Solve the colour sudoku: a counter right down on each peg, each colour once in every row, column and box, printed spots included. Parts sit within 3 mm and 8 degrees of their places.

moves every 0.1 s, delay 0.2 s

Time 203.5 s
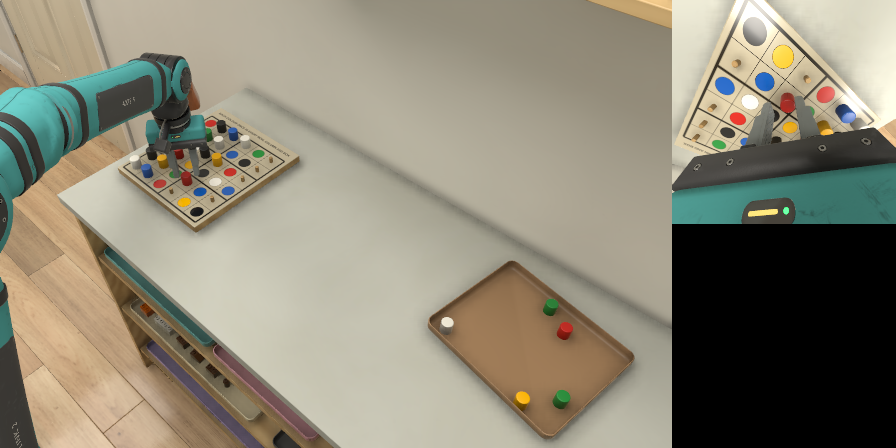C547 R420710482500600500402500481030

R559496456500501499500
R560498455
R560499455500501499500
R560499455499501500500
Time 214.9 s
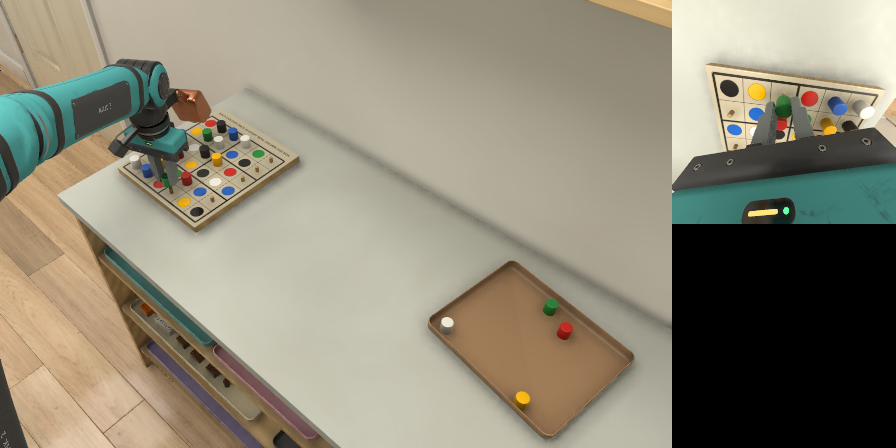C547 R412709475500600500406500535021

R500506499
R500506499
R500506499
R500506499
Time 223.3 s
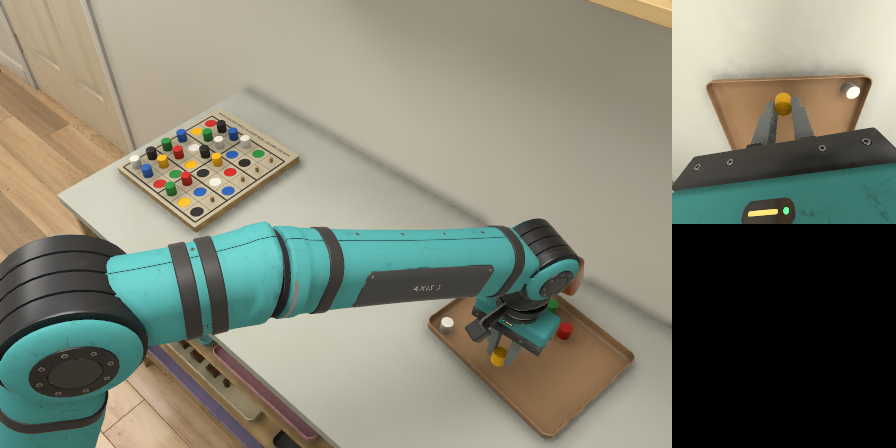C547 R565706373500600499424501565020

R454499557500489500500
R454498557500489501500
R454499556501489501500
R454499556501489501500
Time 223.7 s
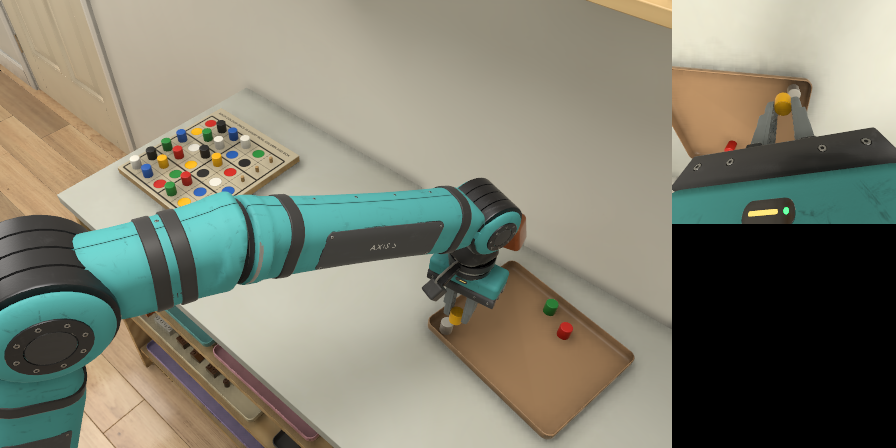C547 R548705393501600499416501554020

R454499556501488500500
R454498557501488500500
R454498557501489500500
R454499557501489501500
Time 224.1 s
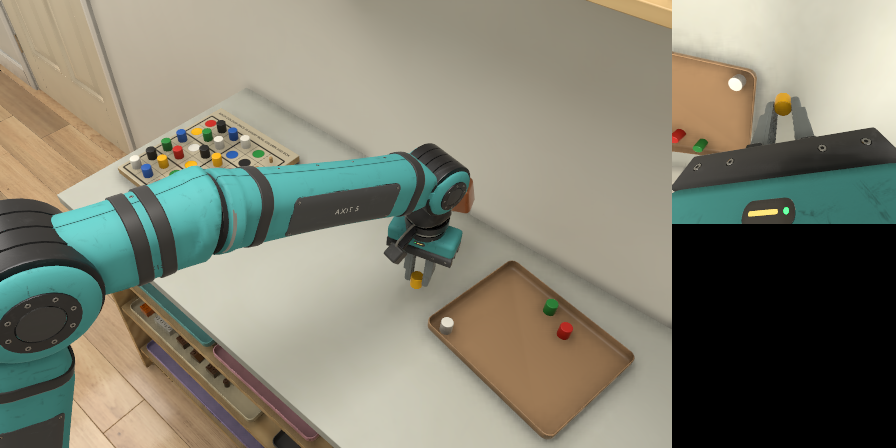C547 R533705412500600500409501542020

R455499556500489501500
R455499556500489501500
R455498556501489500500
R454499557501489500500
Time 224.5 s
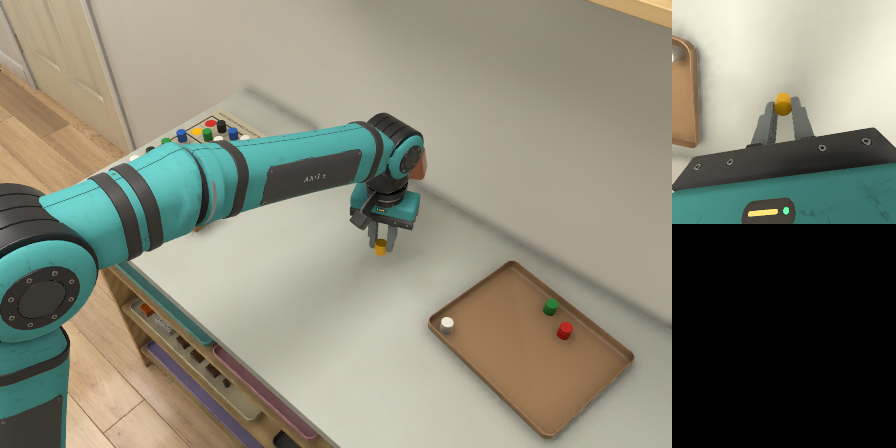C547 R520705428500600500405500532020

R454499556501488500500
R454499556501488500500
R455498556501489501500
R455498556500489501500
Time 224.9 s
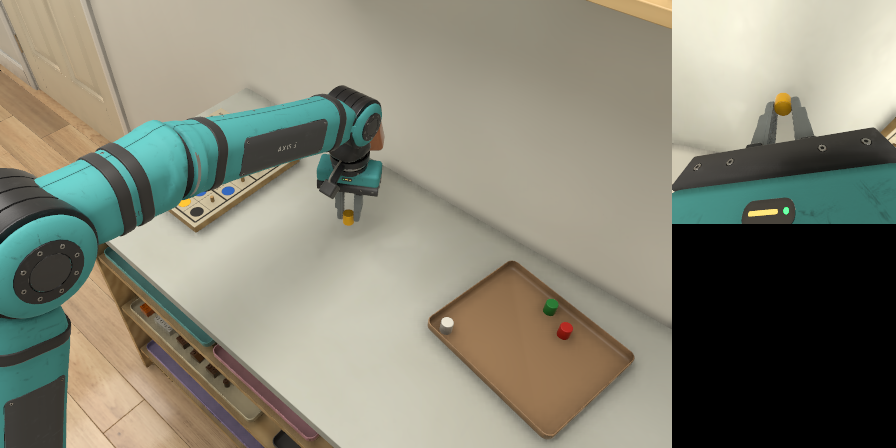C547 R503705450501600500402501517020

R455499557500489501500
R454499556500489500500
R454498556501489500500
R455498556501489500500
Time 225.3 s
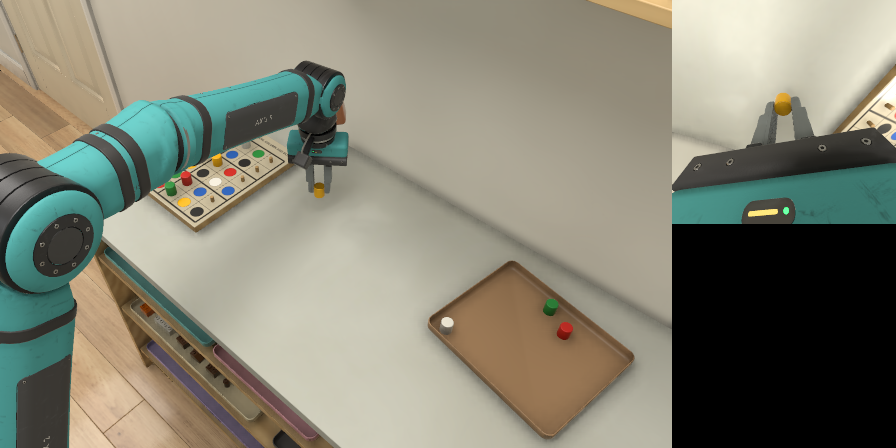C547 R489705468500600499400500505020

R455499556501488501500
R457500554501488501500
R459502551501489501500
R465505542501491500500
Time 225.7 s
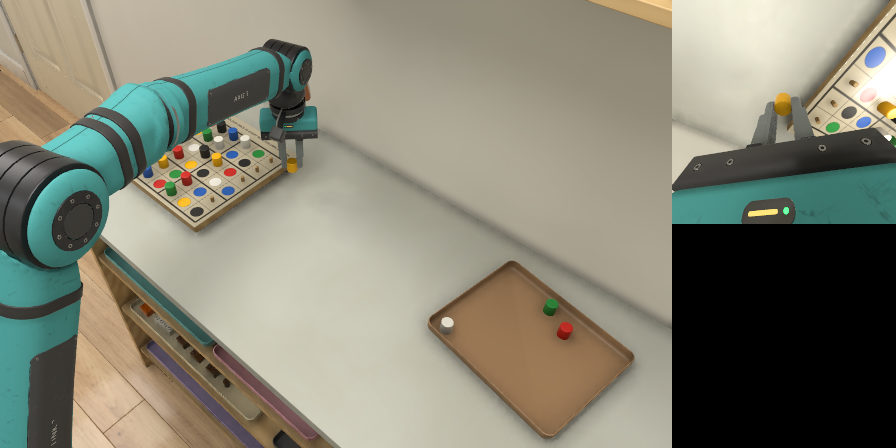C547 R476705485500600500400500493020

R473508532500493500500
R484506519500495500500
R492503508
hold
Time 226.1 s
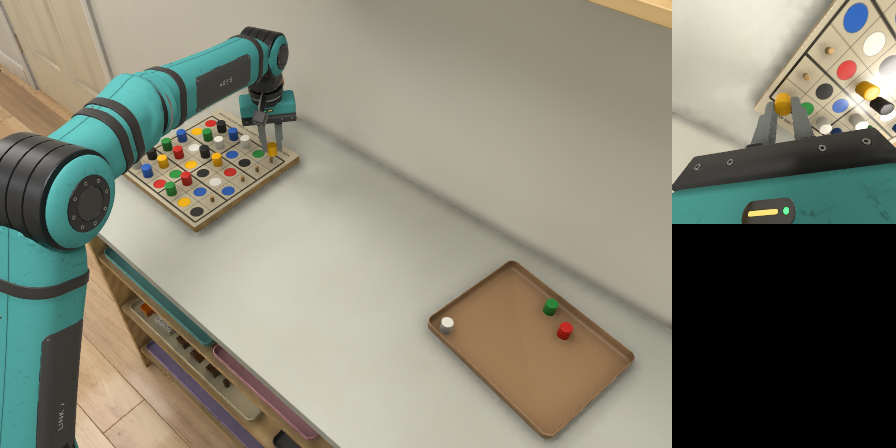C547 R463708501500600500402500481020

hold
hold
hold
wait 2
R500498498
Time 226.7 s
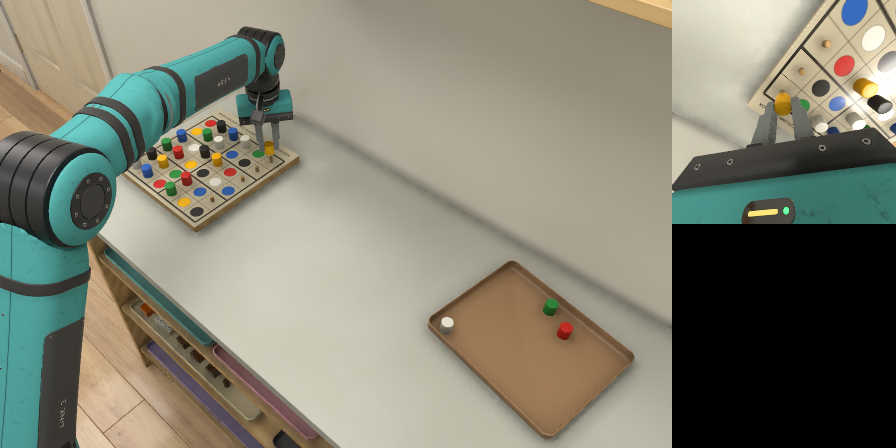C547 R462708502500600500402500480020

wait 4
R501500499
R501503498
R501505498
R500506499
R500505499
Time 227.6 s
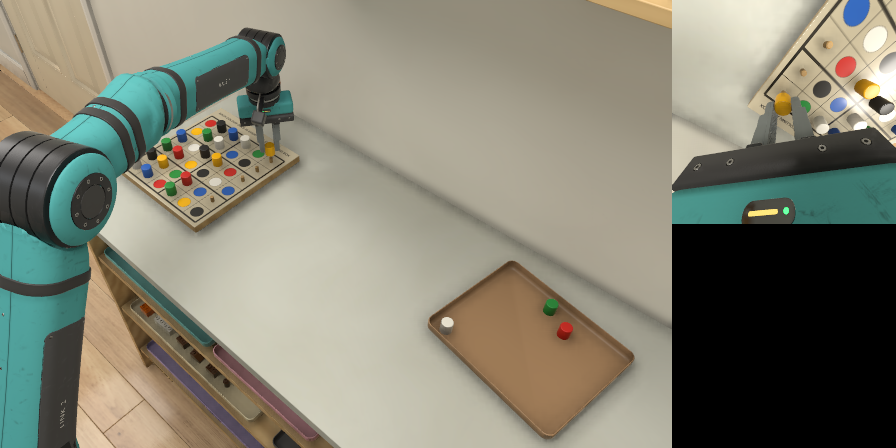C547 R462709502500600500402500480020

R499506499
R499506499
R499506499
R500506499
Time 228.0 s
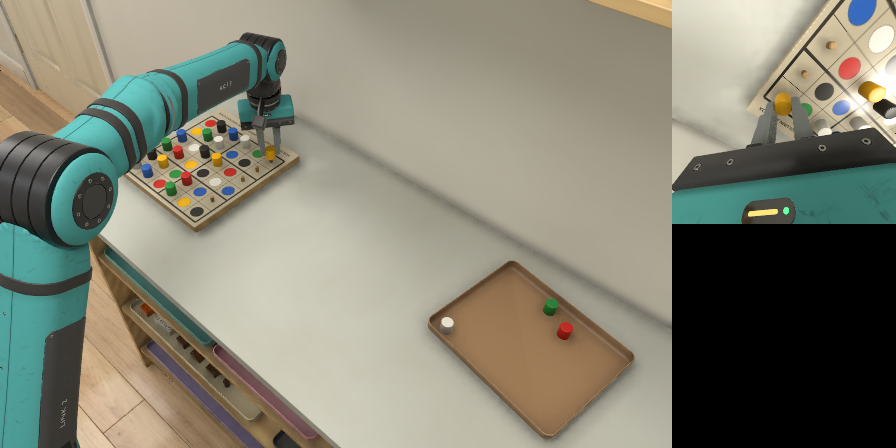C547 R462712502500600500402500480020

R500506499
R500505499
R500503499
hold
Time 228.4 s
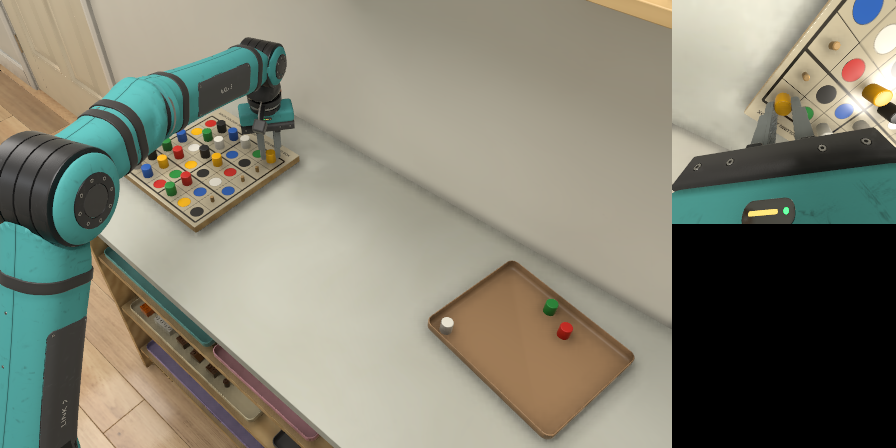C547 R462714502500600500402500480020

hold
hold
R499499499500500500510
hold
hold
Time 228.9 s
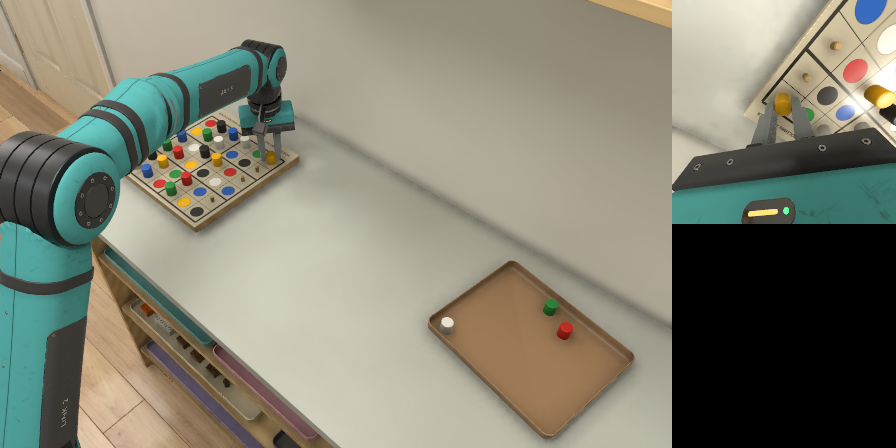C547 R462715502500600500402500480020

hold
R500492498
R501480498
R509470492
R524470479501499500500
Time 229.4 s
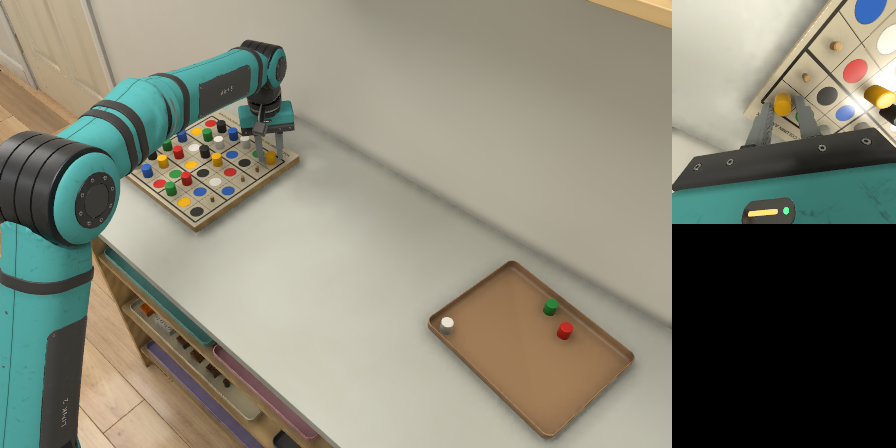C547 R462715502500600500402500480030

R539477467501498500500
R550487459500497500500
R553493456500496500500
R554497455500495500500
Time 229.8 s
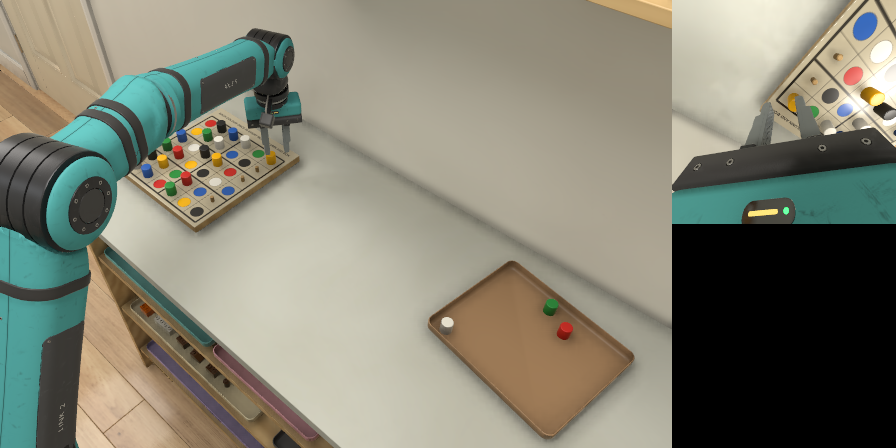C547 R466707498500600500402500479030

R554498455500495500500
R554498455500495499500
R555498455500495499500
R554498454500495499500
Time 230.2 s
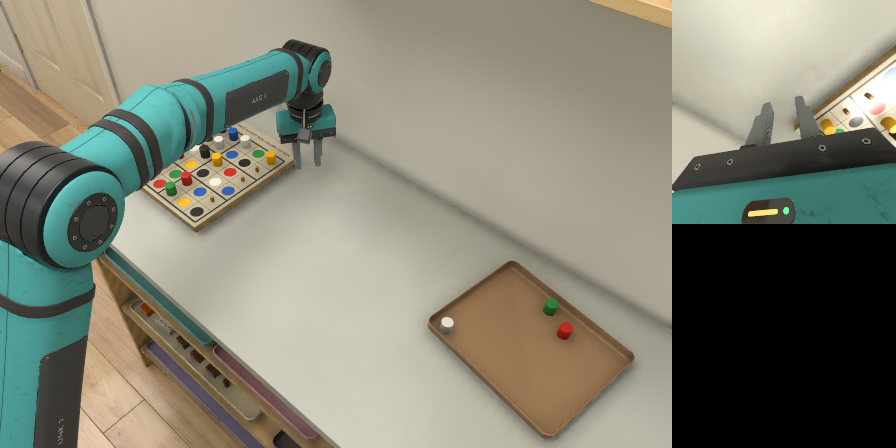C547 R486705483499600501403500474030

R554499454499495500500
R554499455499495500500
R555498455499495500500
R555498455500495499500
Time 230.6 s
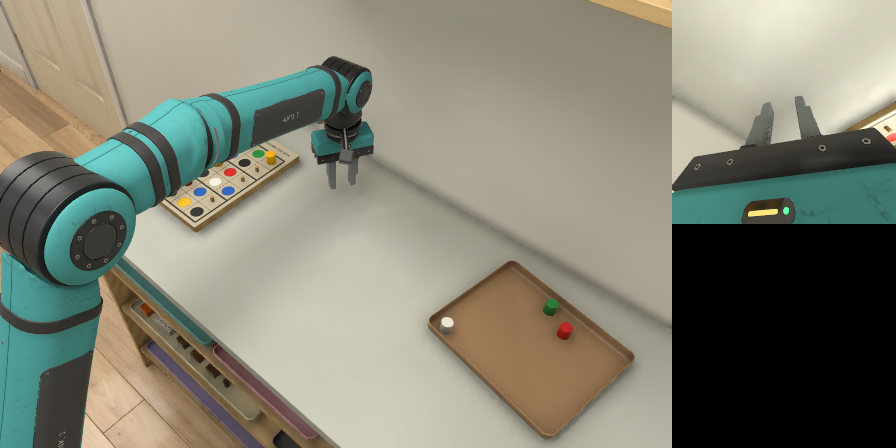C547 R504705468500600501405500468030

R555498455500495499500
R554498455500495499500
R554499455500495500500
R554499454500495500500
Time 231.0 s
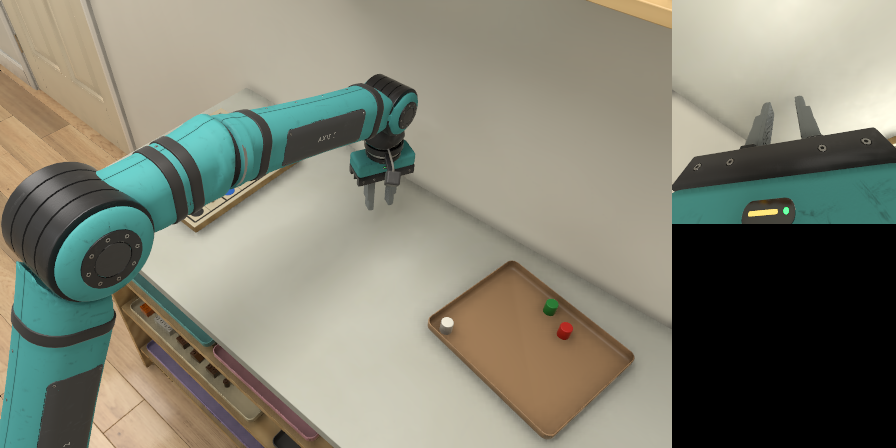C547 R520705456500600500407500463030

R554499454500495500500
R554498454499495499500
R555498455499495499500
R555498455500495499500
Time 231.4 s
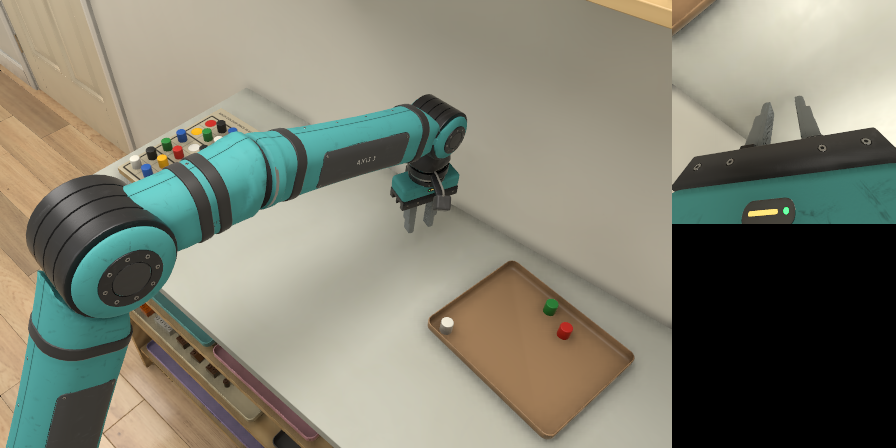C547 R540705439499600501410500457030

R555499455500495500500
R554499455500495500500
R554499455499495500500
R554499455500495499500
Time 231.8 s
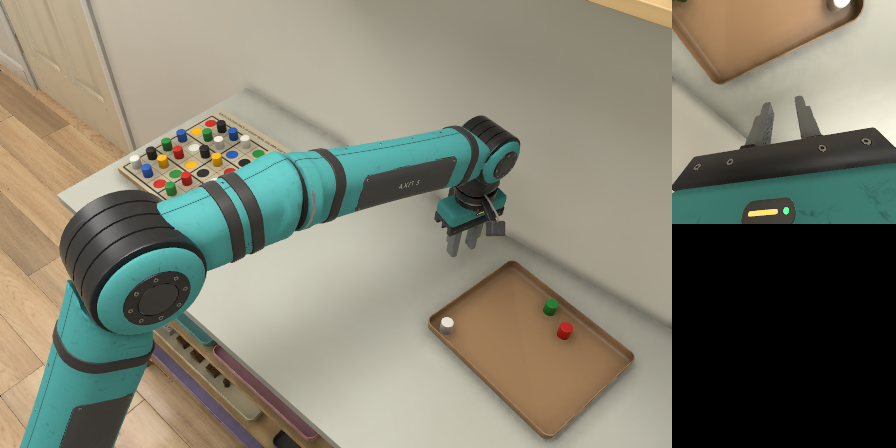C547 R559705425500600501412500452030

R554500455500495499500
R554500454500495499500
R553504456499495499500
R551509458499495500500
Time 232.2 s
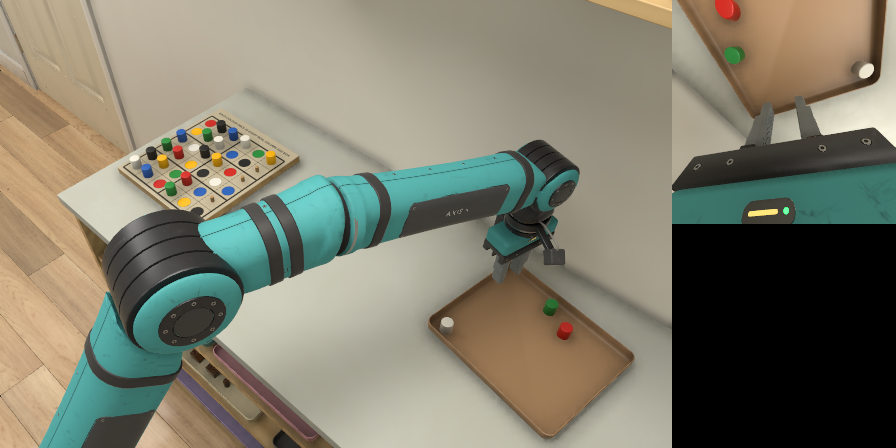C547 R577705411500600501415500447030

R544514464499496500500
R533519472500496500500
R520519483
R509512491
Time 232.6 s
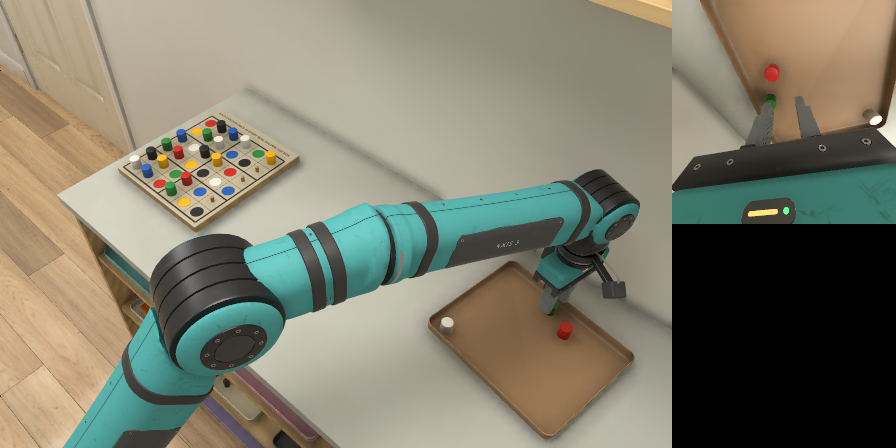C547 R592707399500600500418500443030

hold
hold
hold
hold
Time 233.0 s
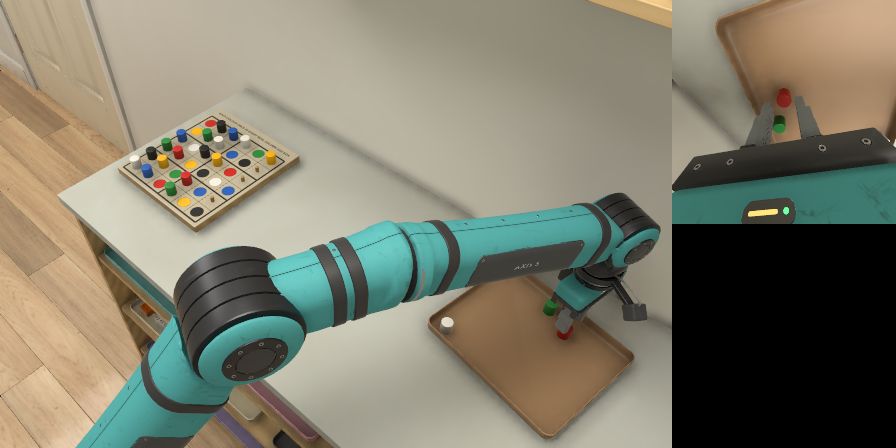C547 R599713393499600500420500440030

R499499500
hold
R498500501
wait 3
R499507500
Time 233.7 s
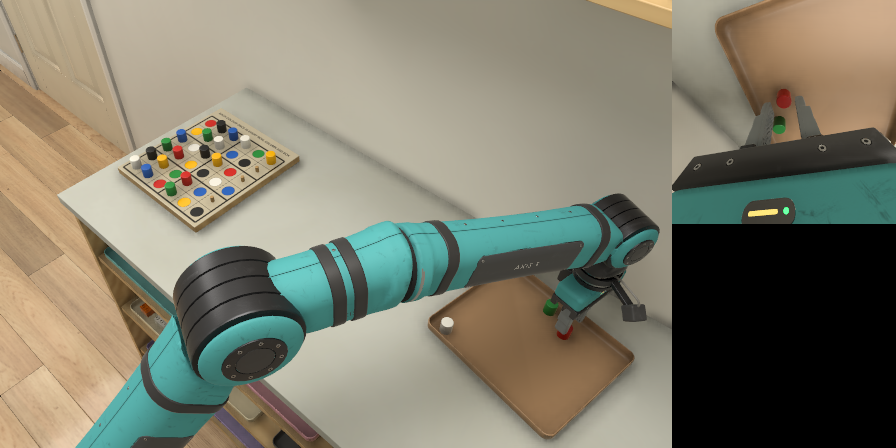C547 R599713393500600500420500441030

R499514500
R499518500
R500514500
R499508500
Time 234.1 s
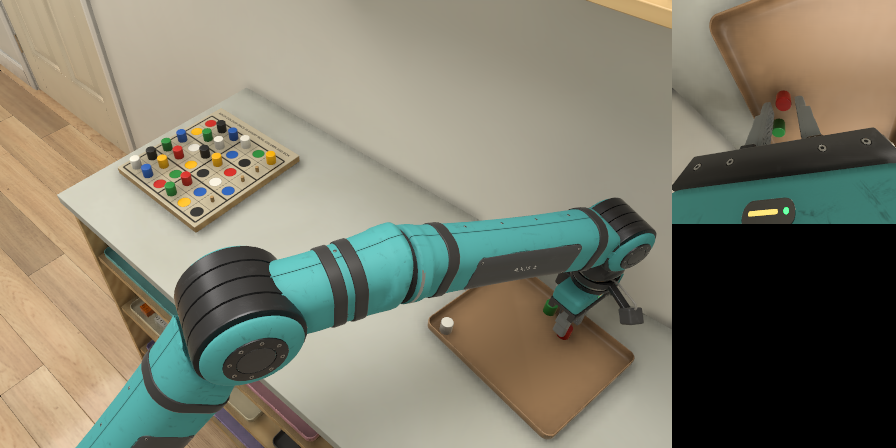C547 R599717393499600500420500441030

hold
R499500500
R499498500500500499482
hold
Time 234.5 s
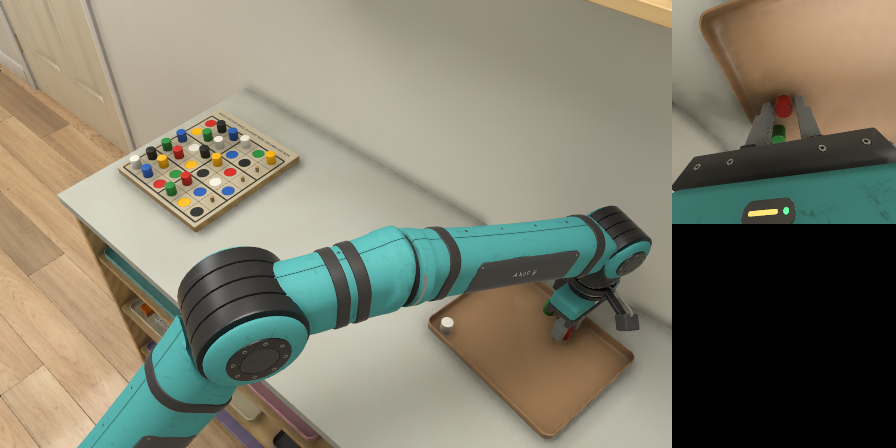C547 R599720393500600500420500441030

hold
R499499500500500500500
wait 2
R499485500
R497471501
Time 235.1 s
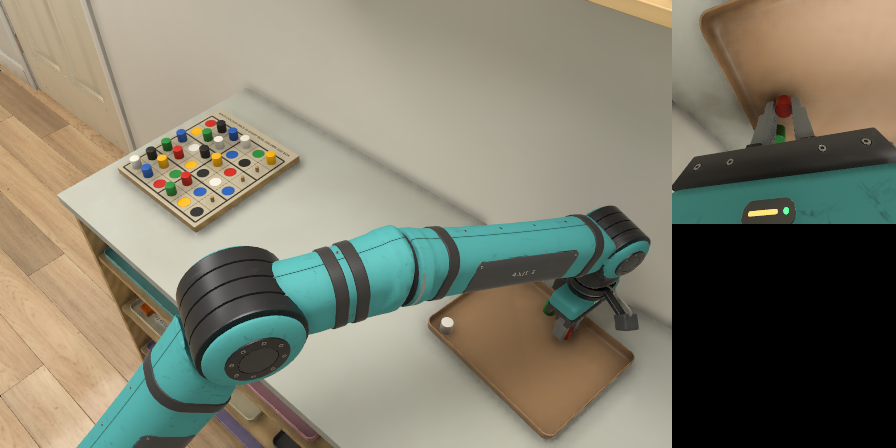C547 R599720393500600500420500441021

R485460510500499500500
R471460519500498500500
R457470530500497500500
R448481536500496500500
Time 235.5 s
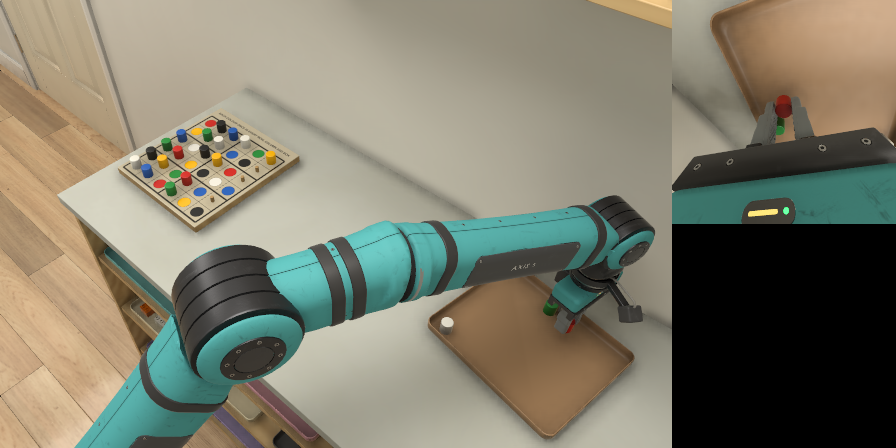C547 R598713394500600500420500440021

R443491539500495500500
R442495540500495500500
R441497540500495500500
R441498540500495501500
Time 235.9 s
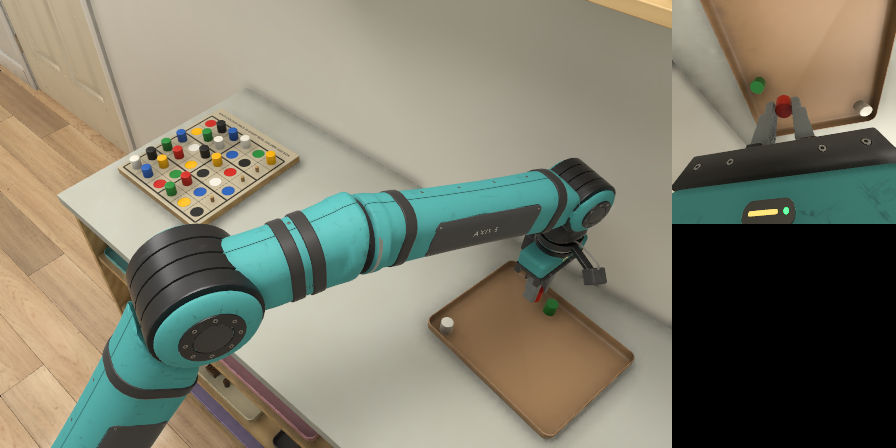C547 R583706404500600500422500437021

R441499540500495501500
R441499540501495501500
R442498540501495500500
R442498540501495500500
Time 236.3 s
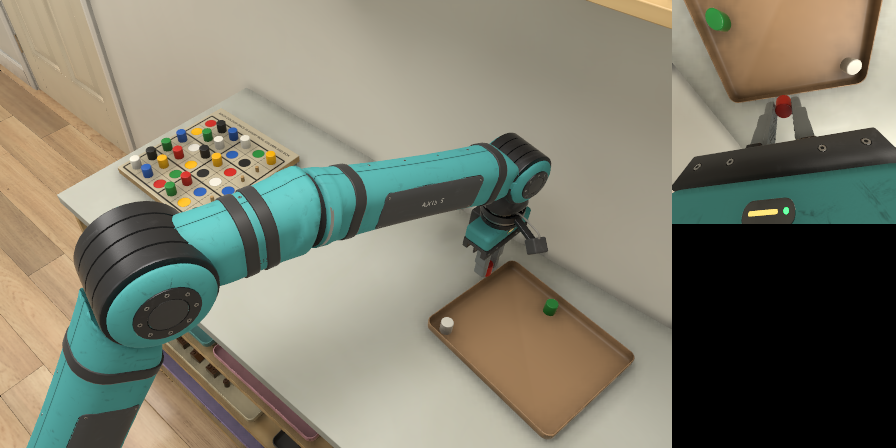C547 R563705418500600499426500433021

R442499540500495500500
R441499539500495501500
R441499539500495501500
R441498539501495501500
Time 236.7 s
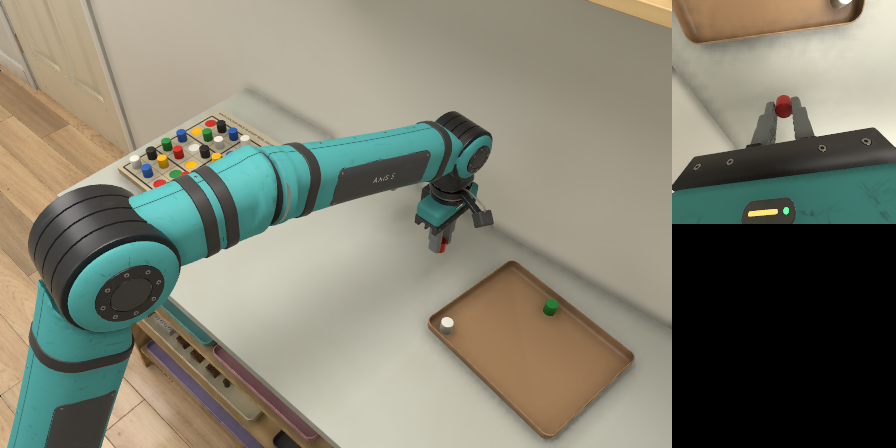C547 R544705431501600500430500429021

R442498539501495500500
R442498539501495500500
R442499539500495500500
R442498540500494501500
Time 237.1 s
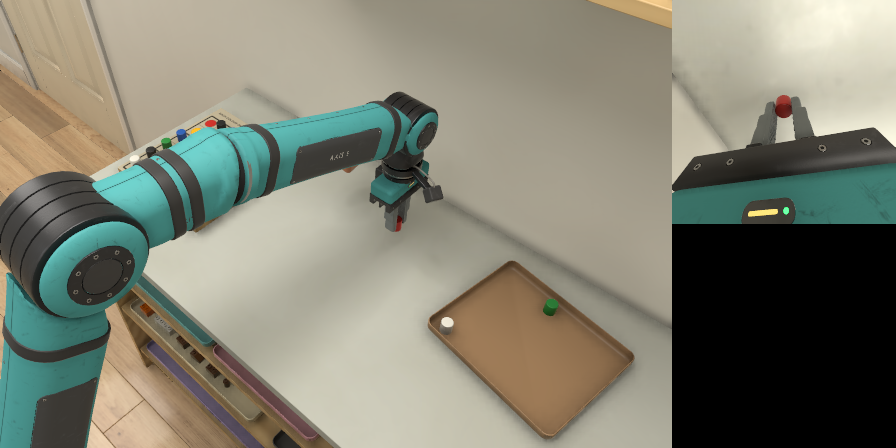C547 R528705443500600500434500425021

R442498540501494501500
R442498540501495501500
R441498539501495500500
R441498539500495500500
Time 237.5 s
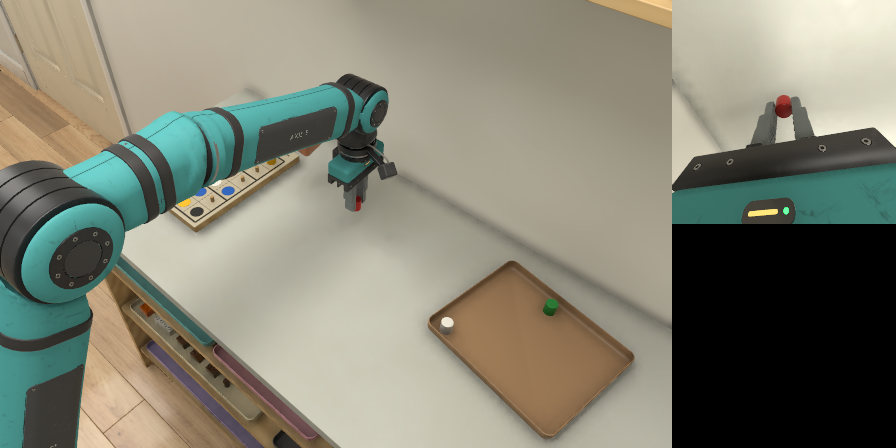C547 R506705457500600499439500421021

R441499539500495500500
R442499539500495501500
R442499540501495501500
R442498539501495501500
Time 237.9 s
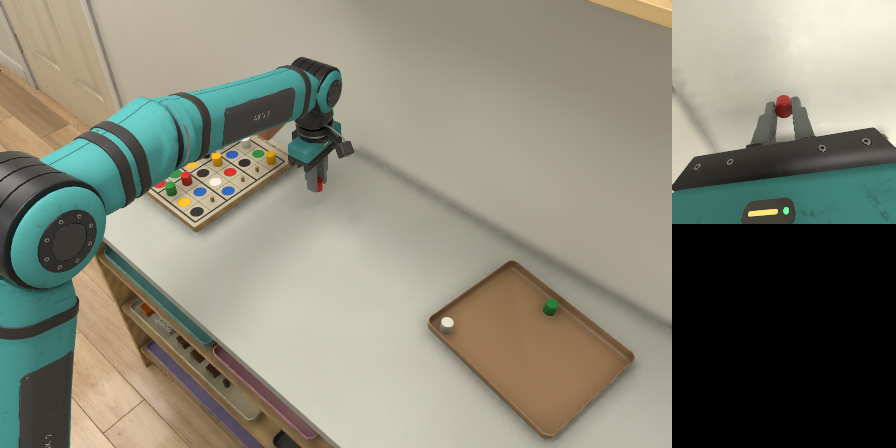C547 R487705471501600499444500417021

R444500538501495500500
R447502535501495500500
R456505530500495500500
R466507522
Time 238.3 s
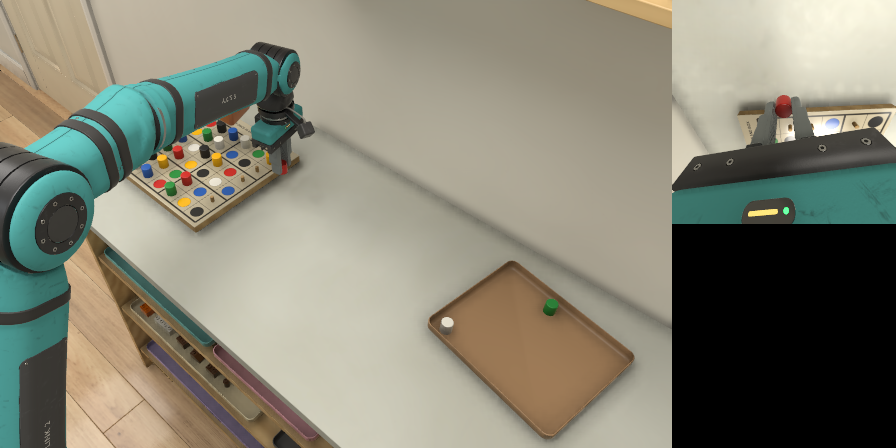C547 R470705482500600500448500415021

R479506513500498501500
hold
hold
hold
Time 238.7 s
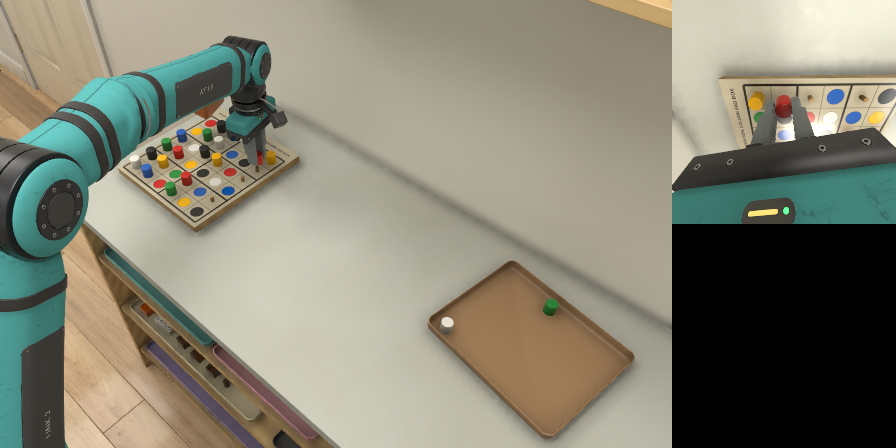C547 R456708492501600499452500412021

hold
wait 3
R501498498
hold
hold
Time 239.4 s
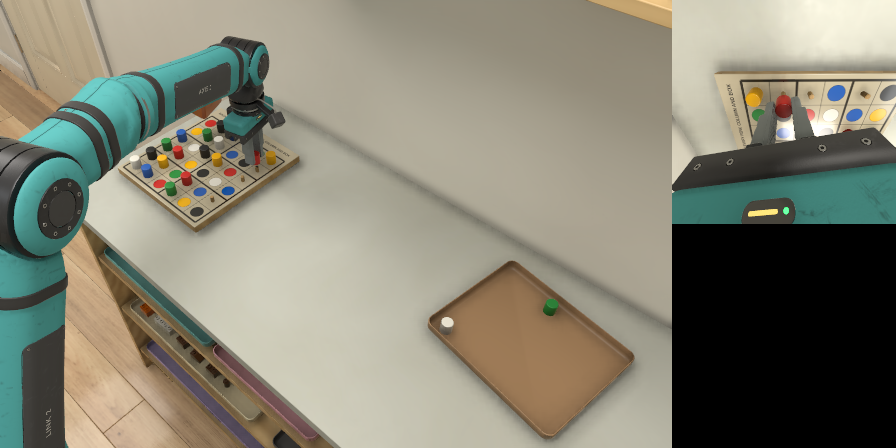C547 R455708493500600500452500412021

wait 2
R499500499
R499502499
R500504499
R500505499
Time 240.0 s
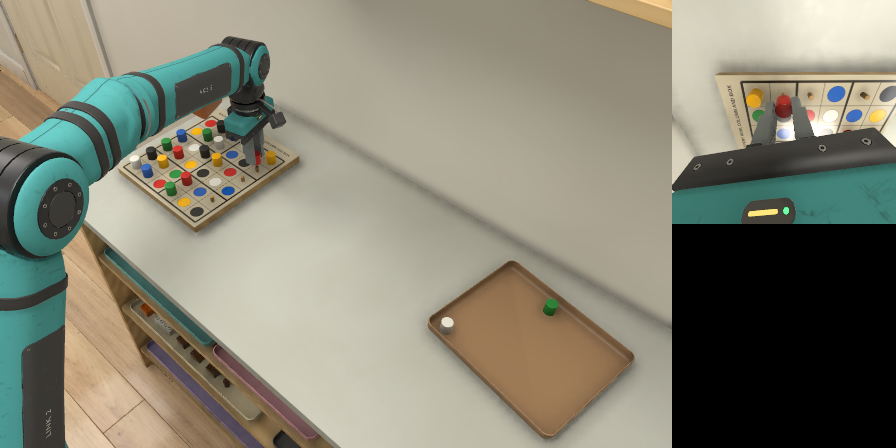C547 R455708493500600500452500412021

R500506499
R500506499
R499506499
R500505499
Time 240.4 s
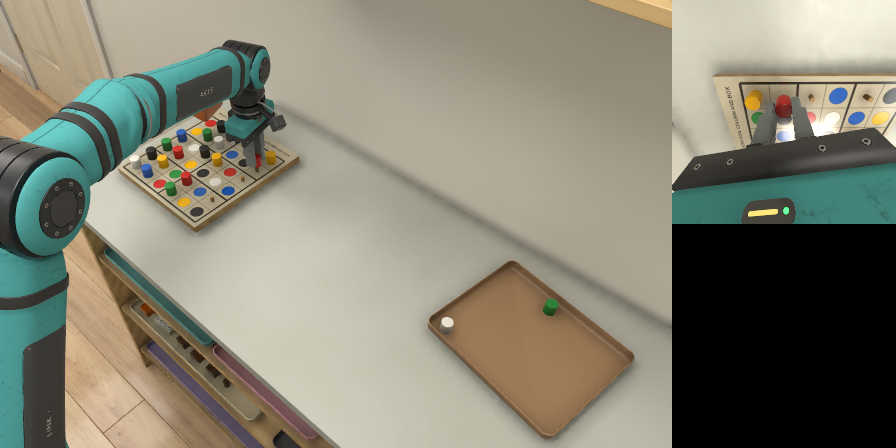C547 R455710493500600500452500412021

R499505499
R500505499
R500506499
R500505499
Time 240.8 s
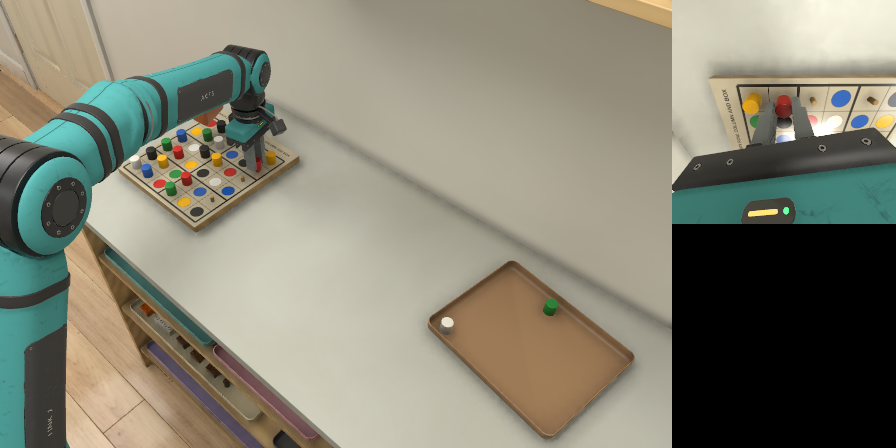C547 R455713493500600500452500412021

hold
hold
hold
R499499499500500500510
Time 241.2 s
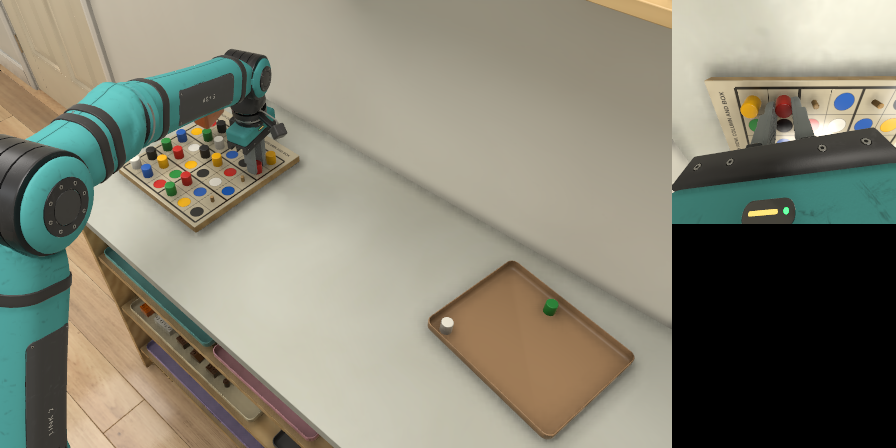C547 R455715493500600500452500412021

R499499499500500500509
hold
hold
R500493498
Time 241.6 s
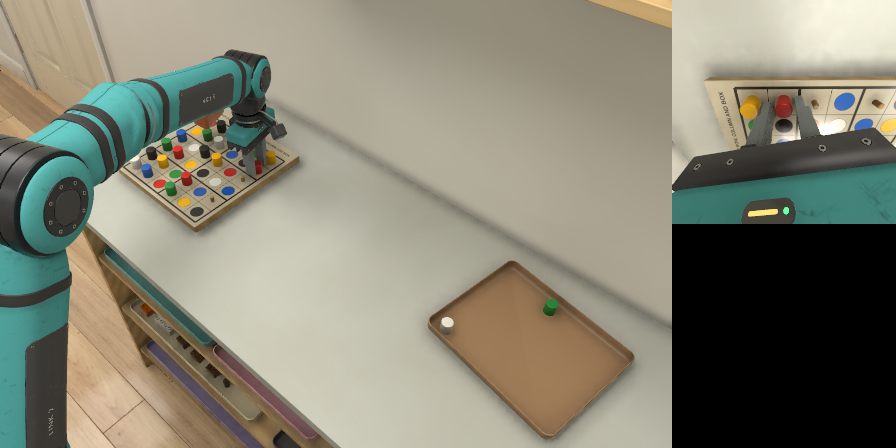C547 R455715493500600500452500412030

R501481498
R508471493
R525470483501499500500
R542477472501497500500
R554486465500496500500
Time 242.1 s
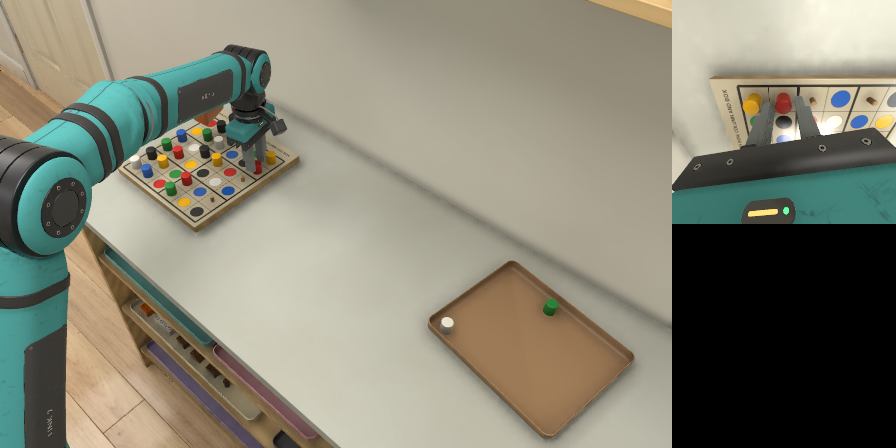C547 R456711492500600500452500412030

R558492462500495500500
R559496462500495499500
R559498461500495499500
R560499461500495499500
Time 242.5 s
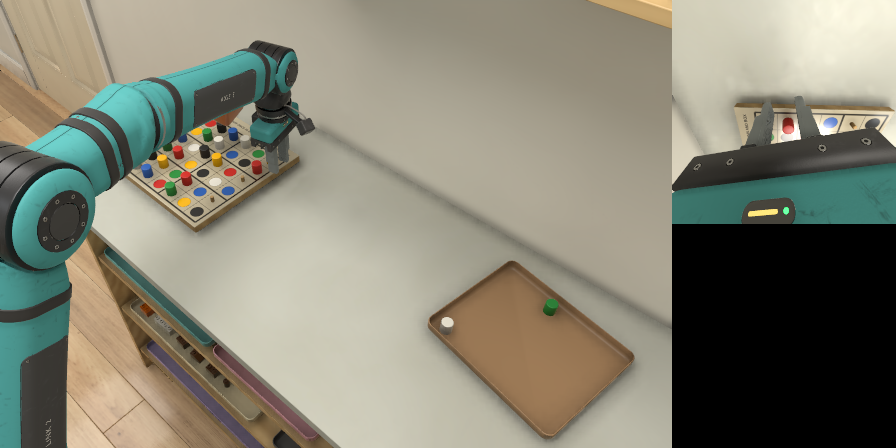C547 R469706484500600500455500411030

R560499461500494500500
R560498461500494500500
R559498461499494499500
R559498461499495499500
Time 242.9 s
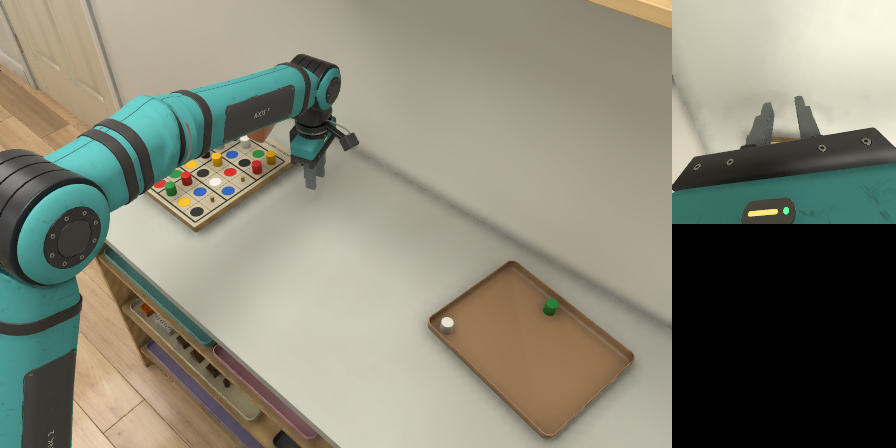C547 R491705471500600501462500408030

R559499461499495499500
R560499461500495500500
R560499461500494500500
R560498461500494499500
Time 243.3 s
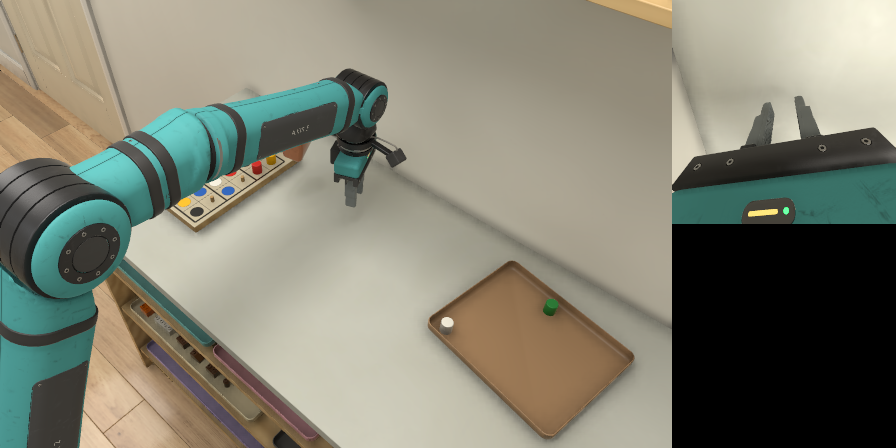C547 R511705458500600500468500405030

R560498460500494499500
R559498460500495499500
R560498461500495499500
R560499461499495499500
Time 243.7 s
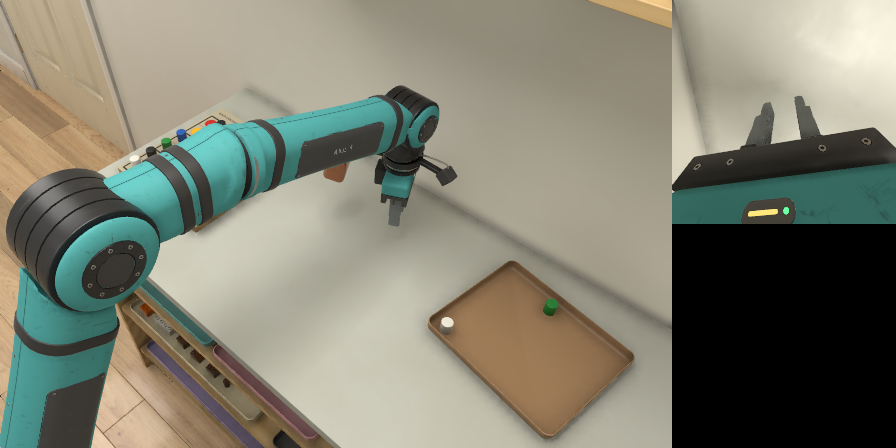C547 R530705446500600500474500403030

R560499461499494500500
R560498461500494500500
R559499461500494500500
R559499461500495499500
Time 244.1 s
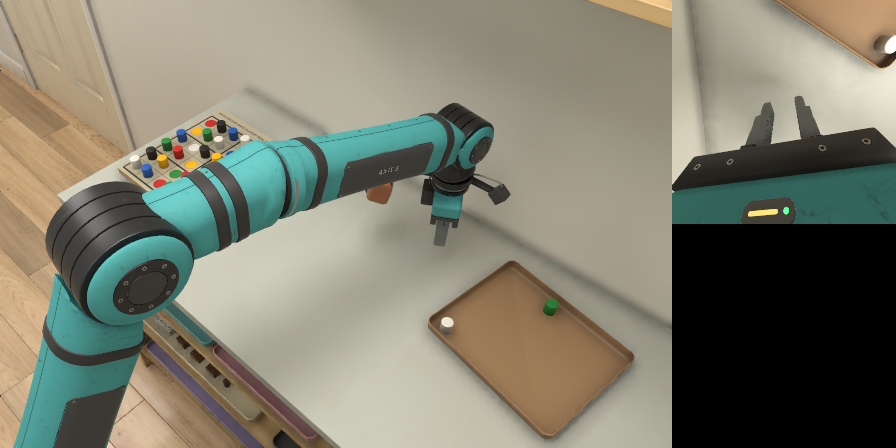C547 R550705433500600500480500402030

R559500461500495499500
R560500461500495499500
R559503461499495499500
R556508463499494499500
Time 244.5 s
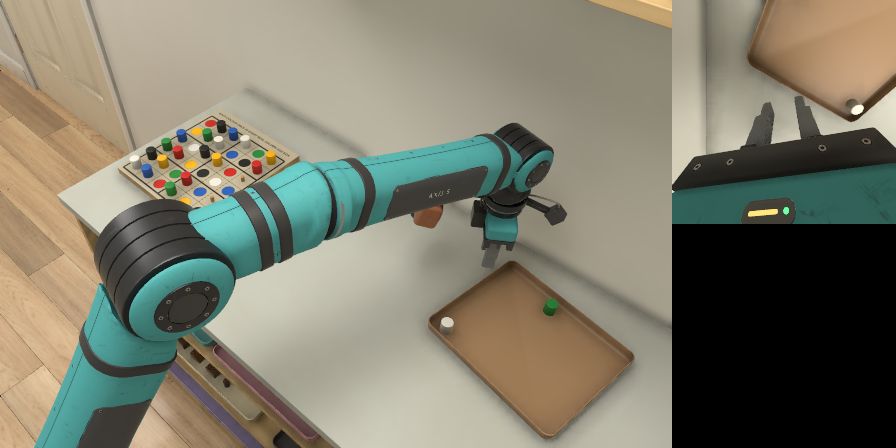C547 R570705421500600501487501401030

R549514468500495499500
R537519475500495500500
R524519484
R512513492
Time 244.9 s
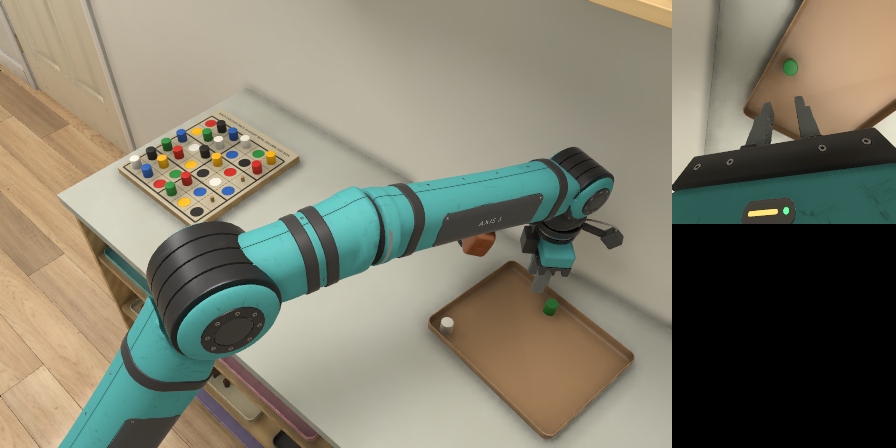C547 R589708409500600500493500400030

hold
hold
hold
hold
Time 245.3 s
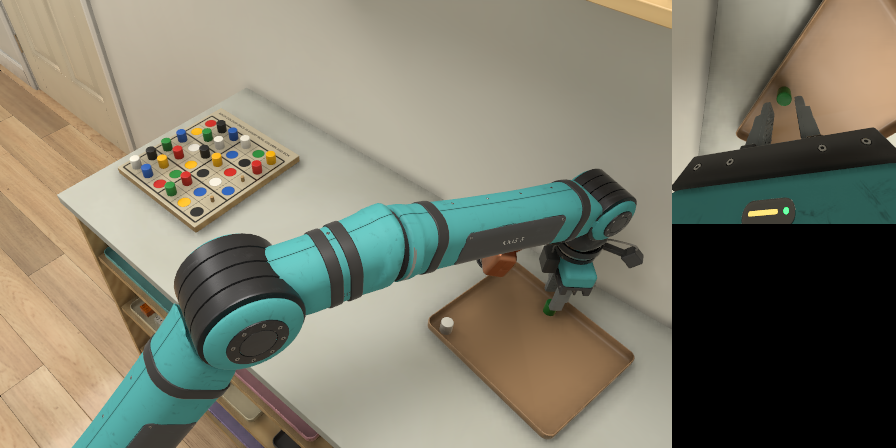C547 R595713405499600500496500400030

hold
R499499500
R498499501
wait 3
R501501499
